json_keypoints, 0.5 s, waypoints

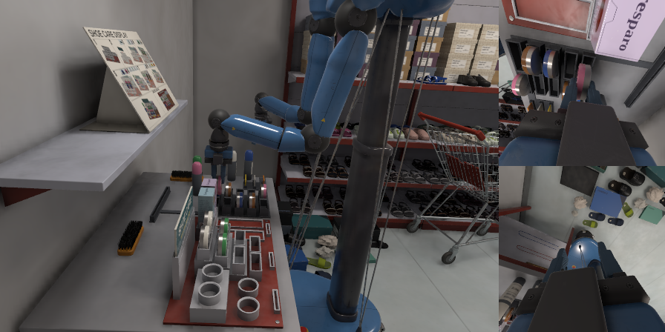R 295 -484 926, 1 0 -100, -79 -62 -1, 59. L 462 125 951, 0 -8 -100, 100 0 0, 21. Base. Camera 381 1239 1421, -2 -94 -35, -100 0 5
{"right": {"points": [293.8, -484.6, 1046.3, 326.2, -459.5, 926.7, 263.6, -508.5, 925.9]}, "left": {"points": [462.5, 134.8, 1070.7, 482.4, 124.6, 951.1, 441.7, 124.7, 951.2]}, "base": [0.0, 0.0, 0.000]}

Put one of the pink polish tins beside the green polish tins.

{"right": {"points": [293.3, -484.4, 1046.5, 325.8, -459.5, 926.9, 263.2, -508.4, 926.1]}, "left": {"points": [400.6, 228.7, 1093.8, 411.5, 223.9, 973.4, 379.8, 224.0, 974.7]}, "base": [0.0, 0.1, 0.000]}
